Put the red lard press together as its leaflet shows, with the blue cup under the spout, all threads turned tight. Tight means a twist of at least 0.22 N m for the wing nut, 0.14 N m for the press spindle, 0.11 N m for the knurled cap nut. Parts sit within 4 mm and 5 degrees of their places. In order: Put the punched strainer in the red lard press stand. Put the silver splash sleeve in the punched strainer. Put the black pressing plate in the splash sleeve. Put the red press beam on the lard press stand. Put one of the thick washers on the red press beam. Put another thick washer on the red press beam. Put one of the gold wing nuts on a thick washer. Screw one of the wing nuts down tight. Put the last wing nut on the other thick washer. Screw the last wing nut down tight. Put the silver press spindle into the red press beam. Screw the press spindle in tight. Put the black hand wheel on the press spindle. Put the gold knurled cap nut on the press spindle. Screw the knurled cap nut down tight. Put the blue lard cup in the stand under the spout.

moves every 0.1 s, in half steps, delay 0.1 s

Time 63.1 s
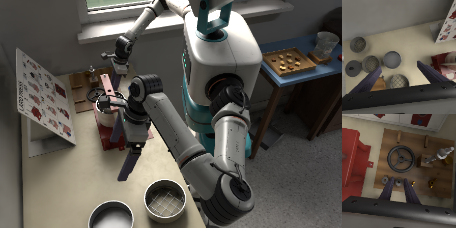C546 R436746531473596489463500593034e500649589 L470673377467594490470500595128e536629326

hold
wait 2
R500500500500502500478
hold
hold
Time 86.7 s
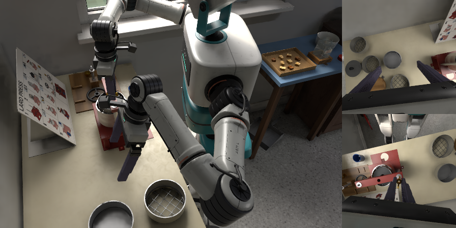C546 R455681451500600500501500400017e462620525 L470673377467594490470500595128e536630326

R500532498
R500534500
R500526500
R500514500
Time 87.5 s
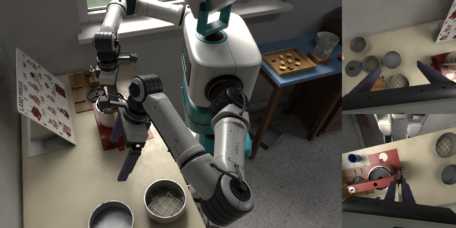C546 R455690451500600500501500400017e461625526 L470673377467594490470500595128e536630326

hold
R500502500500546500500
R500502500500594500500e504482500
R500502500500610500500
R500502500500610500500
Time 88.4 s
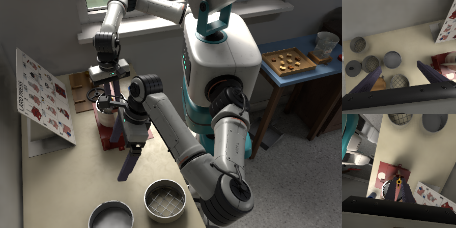C546 R455690450500600500409500459017e462620525 L470673377467594490470500595128e536630326

hold
hold
hold
hold
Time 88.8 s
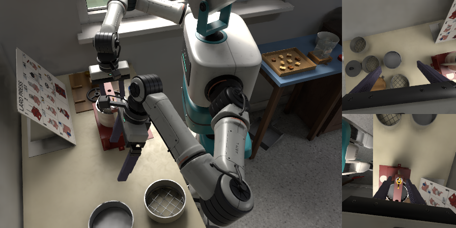C546 R455690450500600500405500468052e462620525 L470673377467594490470500595128e536630326

hold
R506488504
R513476509
R510482525
R504494540
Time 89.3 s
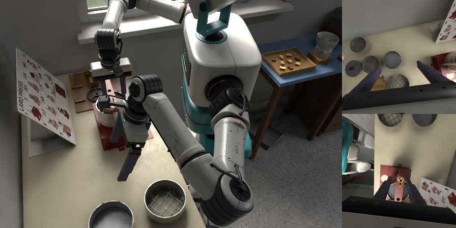C546 R457687452500600500405499468052e463619526 L470673377467594490470500595128e536630326

R511500541
R524500535
R535500518
R540500502e504486500
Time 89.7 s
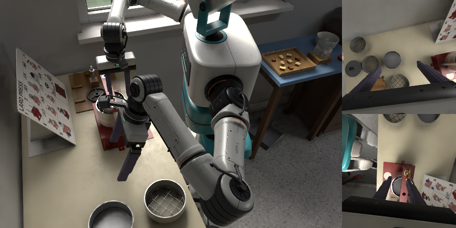C546 R460687460499600499405499468052e464618535 L470673377467594490470500595128e536630326

R539500482
R534500466500500498500
R521500455
R509500449
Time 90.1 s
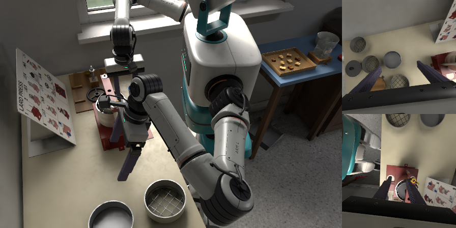C546 R468687455500600500405500468052e464616531 L470673377467594490470500595128e536630326

R491502454
R476502465
R465500480
R460500494
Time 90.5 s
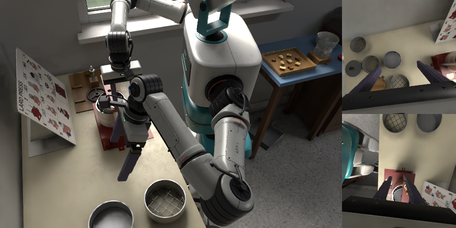C546 R465687447501600500405501468051e463617522 L470673377467594490470500595128e536630326

R461500514
R464502532
R475502546
R489502551
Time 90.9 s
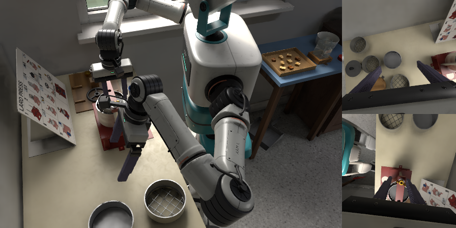C546 R458687451501600499405500468052e463618525 L470673377467594490470500595128e536630326

R507500546
R522500537
R533500522
R540500506
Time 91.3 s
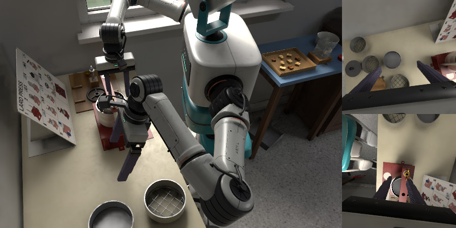C546 R460688459500600499405499468052e464618535 L470673377467594490470500595128e536630326

R541500487
R538500470
R525500456
R513500451
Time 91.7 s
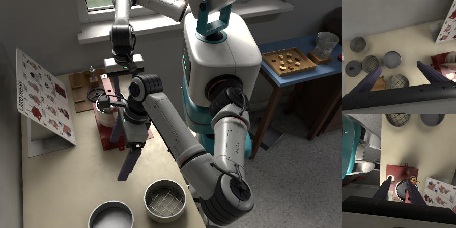C546 R468688456500600500405500468052e464617532 L470673377467594490470500595128e536630326

R495500452e499494454
R480500461
R466500476
R461502492
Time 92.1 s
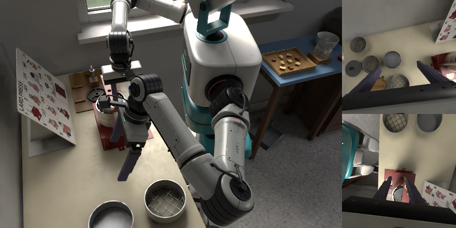C546 R466688447500600500405500468051e463616522 L470673377467594490470500595128e536630326

R459502511
R462500526
R472500540
R485500549
